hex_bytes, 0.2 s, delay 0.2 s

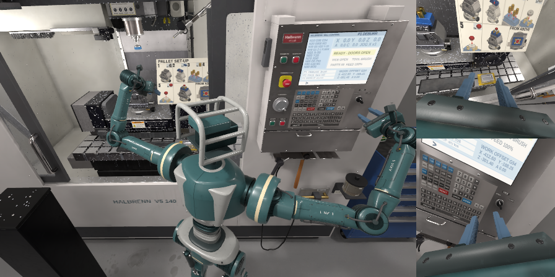R 649 412 777, -2 7 100, 80 -60 6, 34. L -307 408 1078, 28 62 73, 94 -1 -34, 46. Base. Camera 1886, -2 55 83, 100 3 0

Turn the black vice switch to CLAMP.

7C08669647D981E7DAB18800800800800800800946800800800
